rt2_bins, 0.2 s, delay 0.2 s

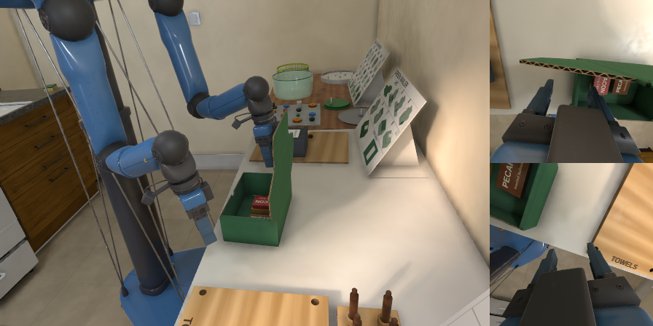R 401 -332 922, 18 2 -98, 66 -74 10, 60. L 469 28 934, 16 -1 -99, -2 -100 1, 68. Base. Camera 753 -875 1426, -35 81 -47, 94 33 -11

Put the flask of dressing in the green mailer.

0 128 128 128 128 128 128 92 126 171 128 126 128 117 71 128 128 128
